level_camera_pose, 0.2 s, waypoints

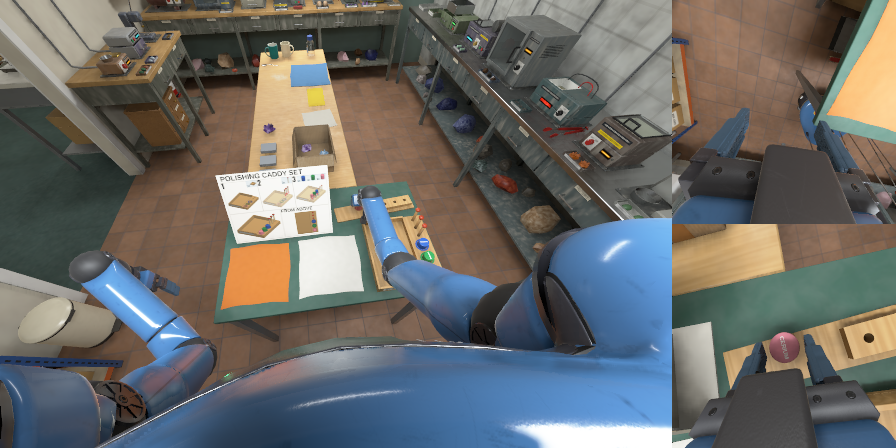R 108 812 645, -7 84 54, 99 0 13, 55. L -561 713 198, 0 100 0, 98 0 21, 94. Base. Head -12 57. Camera 869, 0 84 54, 100 0 0
R527703411493584554599500513055 L360678300500600500598500521094 B500500500 E500500

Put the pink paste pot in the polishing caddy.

R527705412
